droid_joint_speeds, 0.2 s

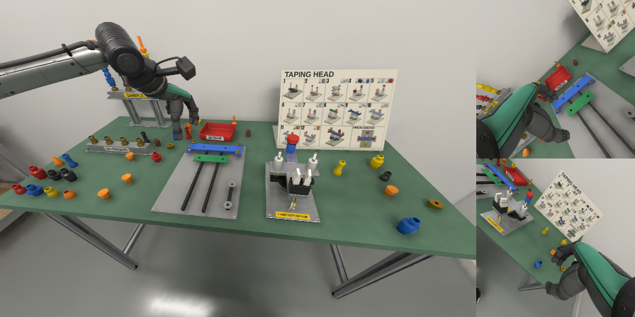R joints 92 125 -53 136 112 -71 6, 318 -378 215, -1 0 -100, 98 18 -1, 42, tips 15 18 124, 23 75 125, 7 75 125, -10 40 66, -21 39 59. L joints 121 61 -96 110 79 -72 44, 548 210 178, -1 1 -100, -99 12 1, 70, tips 16 -5 125, 23 -88 125, 6 -91 125, -10 -40 66, -21 -39 60. Torso joints 204. Base. Head 7 31. Camera 166 11 406, 75 10 -65, 12 -99 -2

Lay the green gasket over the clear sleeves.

[0.00, 0.00, 0.00, 0.00, 0.00, 0.00, 0.00, 0.56, 0.000, 0.000, 0.000, 0.000, 0.000, 0.000, 0.000, 0.000, 0.000, 0.000, 0.000, 0.000, 0.000, 0.000, 0.000, -0.24, -0.15, -0.10, -0.06, -0.33, 0.18, 0.28, 0.40, -0.004, -0.025, 0.003, 0.000, 0.021, -0.001, 0.000, 0.036, 0.000, 0.000, 0.000, 0.000, 0.000, 0.000, 0.000, 0.000, 0.000, 0.000, 0.00, 0.00, 0.00]
